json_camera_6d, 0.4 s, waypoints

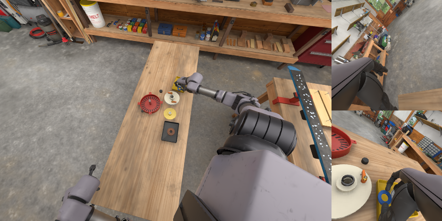R 122 -189 947, 0 42 91, -66 -68 31, 17, tips 15 25 108, 23 68 109, 5 45 63, -12 43 56, -28 40 51. L -406 409 552, -4 61 79, 97 -16 17, 96, tips 15 12 123, 26 -105 124, 5 -106 125, -16 -106 122, -40 -102 103. Base. Camera 831, 0 -41 -91
{"right": {"position": [0.122, -0.189, 0.947], "rotation": [-0.752, 0.596, -0.280, -0.659, -0.684, 0.314], "gripper": 0.017, "thumb": [0.015, 0.025, 0.108], "index": [0.023, 0.068, 0.109], "middle": [0.005, 0.045, 0.063], "ring": [-0.012, 0.043, 0.056], "little": [-0.028, 0.040, 0.051]}, "left": {"position": [-0.406, 0.409, 0.552], "rotation": [-0.227, -0.776, 0.588, 0.973, -0.158, 0.168], "gripper": 0.096, "thumb": [0.015, 0.012, 0.123], "index": [0.026, -0.105, 0.124], "middle": [0.005, -0.106, 0.125], "ring": [-0.016, -0.106, 0.122], "little": [-0.040, -0.102, 0.103]}, "base": [0.000, 0.000, 0.000]}

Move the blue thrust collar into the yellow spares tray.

{"right": {"position": [0.140, -0.255, 0.978], "rotation": [-0.922, 0.354, -0.158, -0.388, -0.839, 0.382], "gripper": 0.002, "thumb": [0.016, 0.031, 0.106], "index": [0.023, 0.062, 0.106], "middle": [0.005, 0.045, 0.064], "ring": [-0.012, 0.043, 0.056], "little": [-0.028, 0.040, 0.051]}, "left": {"position": [-0.406, 0.409, 0.552], "rotation": [-0.228, -0.774, 0.591, 0.973, -0.158, 0.168], "gripper": 0.096, "thumb": [0.015, 0.012, 0.123], "index": [0.026, -0.105, 0.124], "middle": [0.005, -0.106, 0.125], "ring": [-0.016, -0.106, 0.122], "little": [-0.040, -0.102, 0.103]}, "base": [0.000, 0.000, 0.000]}
